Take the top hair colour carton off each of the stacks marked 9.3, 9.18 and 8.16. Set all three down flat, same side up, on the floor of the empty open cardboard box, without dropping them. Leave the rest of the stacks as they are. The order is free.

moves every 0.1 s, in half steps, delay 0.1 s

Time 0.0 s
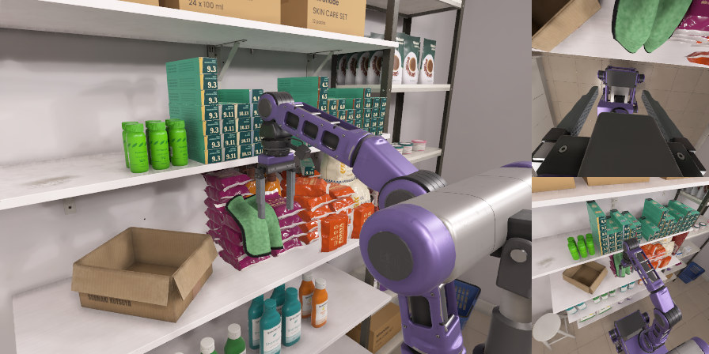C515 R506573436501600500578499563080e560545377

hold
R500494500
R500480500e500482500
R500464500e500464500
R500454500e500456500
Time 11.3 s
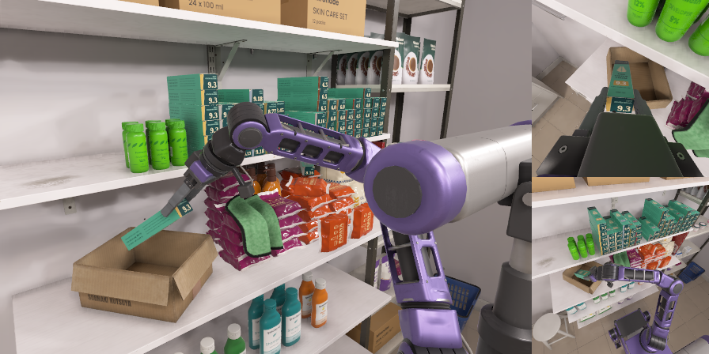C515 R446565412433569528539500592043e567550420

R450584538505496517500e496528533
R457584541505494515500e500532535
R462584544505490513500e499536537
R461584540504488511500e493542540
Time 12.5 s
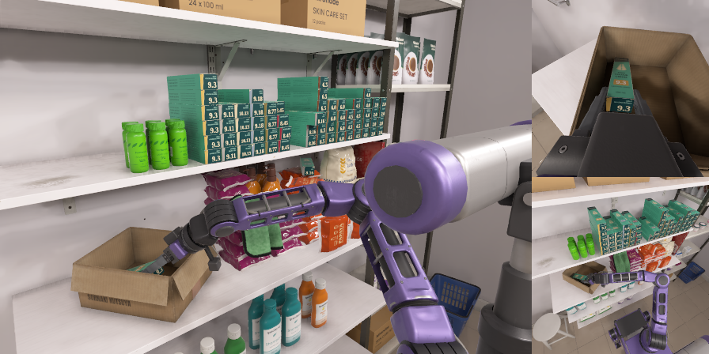C515 R426608427426565518524500597043e558566435

R513526495492500469500
R513526495492500469500
R514526497492498469500e461516499
R514528497492498469500e459518500
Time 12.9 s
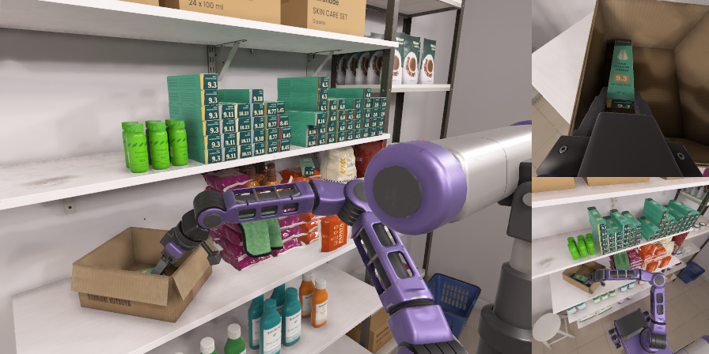C515 R429612426441580514524500597043e551568434

R513528495492500469500
R511528494492500471500
R513530495492500471500
R513532495492498471500
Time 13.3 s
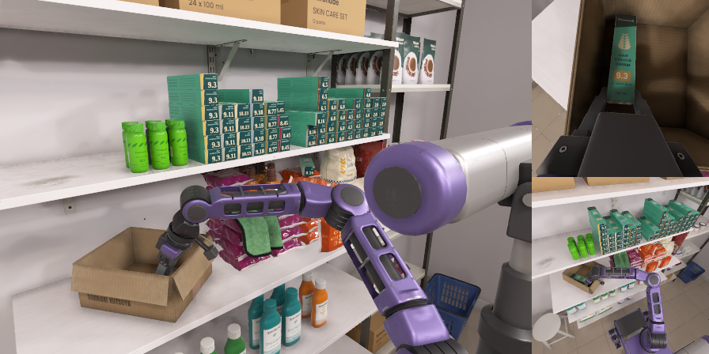C515 R432618425459591510524500597043e543570433

R512532498492498471500
R509532496493500475500
R508530498494500481500
R506528499498500488500
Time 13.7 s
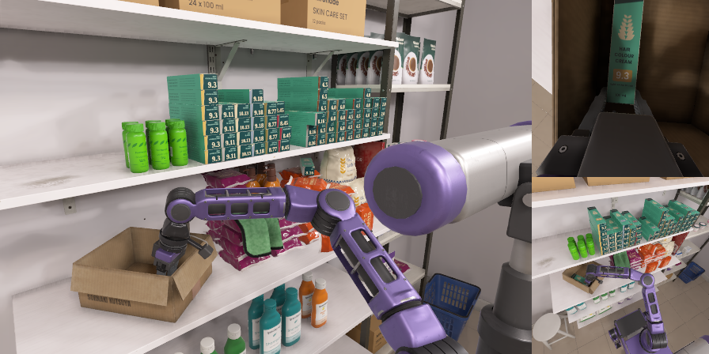C515 R434624424475597506524500597043e536572431

R502518500499500494500
hold
hold
R500500500500500500500
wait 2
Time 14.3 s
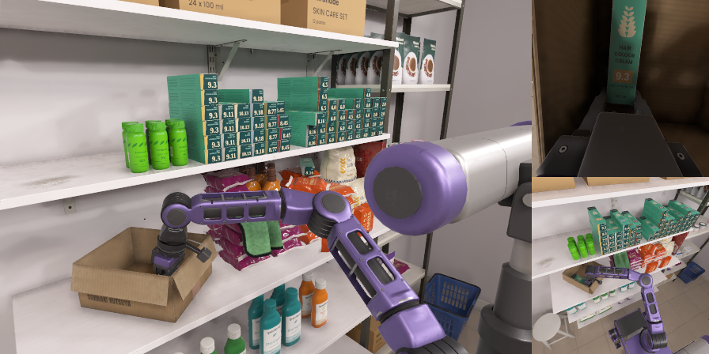C515 R435627424477597506523500597043e536572431

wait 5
R500500500500500500510
R500502500500500498507
R500504500497500496500
R500502502497500496500
